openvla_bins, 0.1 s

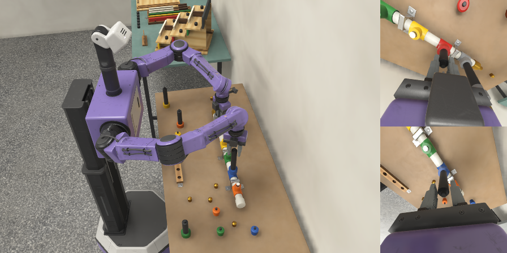R 195 112 1536, 4 73 69, 96 17 -24, 34. L 159 -43 1779, 4 72 69, -48 -59 65, 23. Base. Camera 2146, -4 -72 -69

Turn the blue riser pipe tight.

128 128 128 128 133 134 91 128 128 128 130 157 156 1 128 128 128
